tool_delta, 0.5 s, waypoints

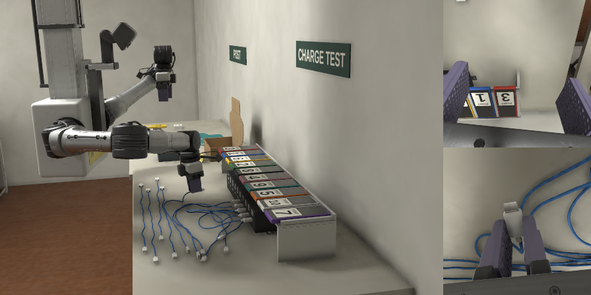R -113 544 1714, 10 99 4, 37 1 -93, 16. L -241 265 2089, 0 100 0, 5 0 100, 94. Base. Camera 613, -1 23 97, 100 3 0

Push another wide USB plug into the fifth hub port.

R541542529497500523484 L500500500 B500500500
